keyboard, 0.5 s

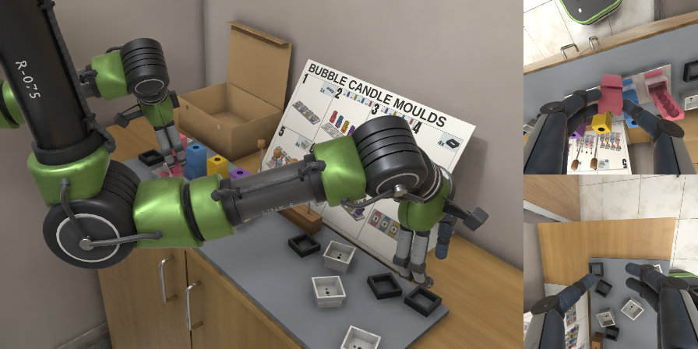R 258 504 562, 26 97 0, -67 18 -72, 41, tips 0 -30 145, 12 29 147, -12 28 146. L -165 544 918, 21 98 6, -33 1 94, 26, tips 0 22 144, 12 -21 146, -12 -21 146. Base. Camera 678, 2 54 84, 100 -3 0

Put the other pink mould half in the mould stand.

L> a16 r4 w77 q18 x15
